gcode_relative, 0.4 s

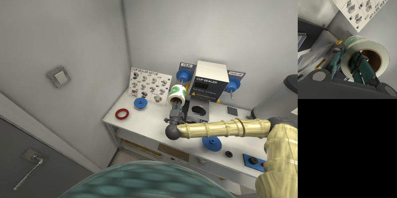R 657 -161 258, 97 -24 -9, 18 39 90, 26. Base. Camera 131 5 842, 70 5 -72, 7 -100 0

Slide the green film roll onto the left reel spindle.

G91 G1 X10.8 Y-5.8 Z3.1 A3.2 B-5.2 C-2.7 S0.0
